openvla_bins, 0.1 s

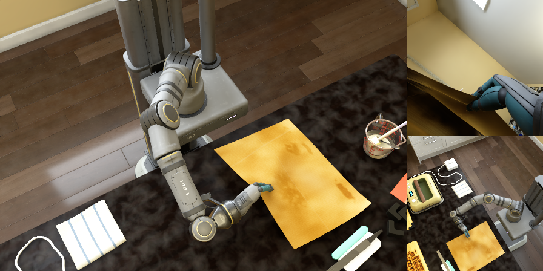R 173 144 1239, 68 -11 73, 52 -62 -58, 0, tips 10 32 106, 18 39 104, 3 42 107. Camera 1217, -3 -55 -84

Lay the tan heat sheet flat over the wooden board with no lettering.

128 131 133 128 128 128 0 128 128 128 128 128 128 128 128 128
